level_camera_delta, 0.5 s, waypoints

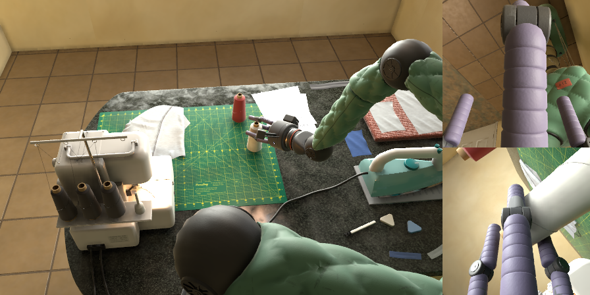R 102 868 910, -67 31 68, 22 95 -22, 42. L 0 544 164, 0 100 0, -9 0 100, 102. Camera 971, 0 73 69, 100 0 0

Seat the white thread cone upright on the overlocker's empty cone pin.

R450382418501492500489 L500500500500500500500
